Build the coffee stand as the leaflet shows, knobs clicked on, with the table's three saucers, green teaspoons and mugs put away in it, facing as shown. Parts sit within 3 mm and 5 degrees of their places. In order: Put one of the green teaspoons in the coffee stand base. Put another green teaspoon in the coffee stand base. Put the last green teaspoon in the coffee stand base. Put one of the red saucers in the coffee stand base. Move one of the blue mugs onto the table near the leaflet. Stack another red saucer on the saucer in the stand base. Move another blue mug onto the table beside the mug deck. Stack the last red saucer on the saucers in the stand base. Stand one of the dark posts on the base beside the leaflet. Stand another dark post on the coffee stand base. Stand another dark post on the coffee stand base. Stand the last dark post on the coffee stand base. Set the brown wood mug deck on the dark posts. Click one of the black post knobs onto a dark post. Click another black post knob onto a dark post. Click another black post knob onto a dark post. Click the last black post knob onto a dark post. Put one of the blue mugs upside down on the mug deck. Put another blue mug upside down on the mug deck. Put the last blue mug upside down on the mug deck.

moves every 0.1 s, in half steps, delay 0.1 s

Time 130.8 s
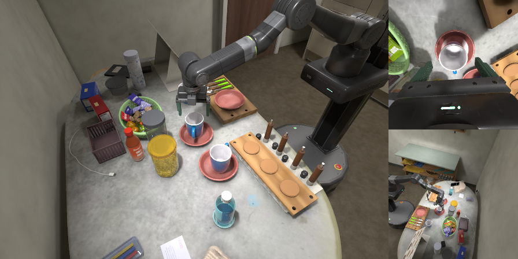C547 R494660418500600500600500492106e578566437

R502558500
R502546500
R502532500
R502516502
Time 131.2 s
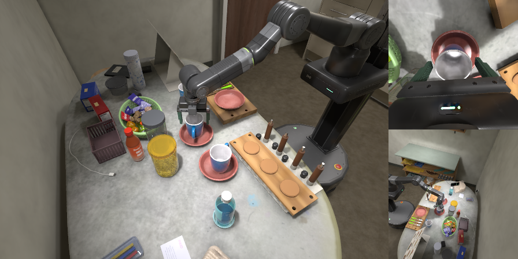C547 R494671418500600500600500492106e576572436

hold
hold
R502496500500500500460
R502498500500500500460
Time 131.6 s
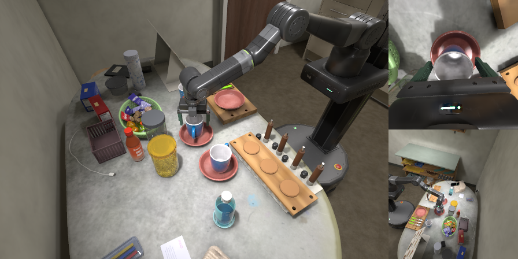C547 R494671418500600500600500492106e576572436

R502498500500500500460
R502498500500500500460
R502498500500500500460
R502498502500500500490
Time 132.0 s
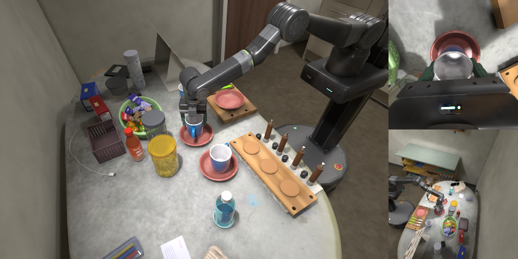C547 R494671418500600500600500492081e576573436

R502498502500500500490
R502498502500500500490
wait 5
R502480500
R502460504500498500500
R504444520500490500500
R507436542500478500500
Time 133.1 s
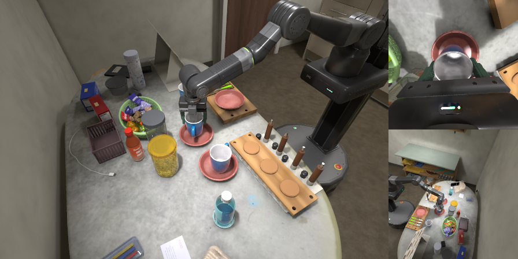C547 R494666419500600500600500494081e577567438

R507426568498466500500
R511424589498456500500
R512430601500448500500
R513438607502444500500
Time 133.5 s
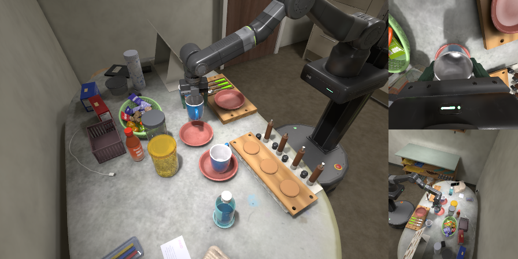C547 R496651435500600499597500522081e581551449

R513452611500442500500
R513462615500440500500
R513472619500440500500
R513480619500440500500
